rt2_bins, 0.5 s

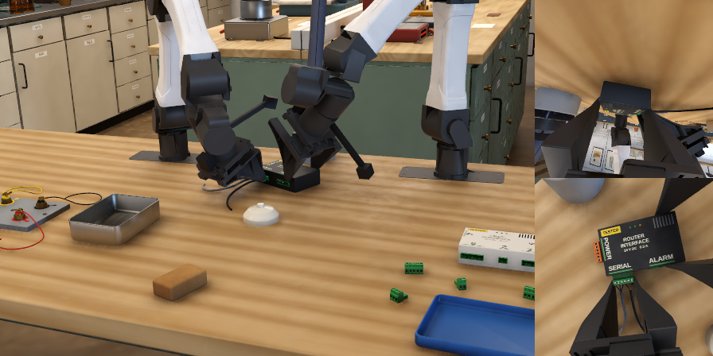R 204 -56 25, -39 21 -90, 48 88 -1, 30. L 192 34 31, -31 -60 -74, 88 -47 1, 70. Camera 1512 430 479, -89 -32 -32, -32 95 -4

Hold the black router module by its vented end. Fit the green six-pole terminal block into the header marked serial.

0 118 131 128 125 129 129 189 124 130 128 129 128 121 53
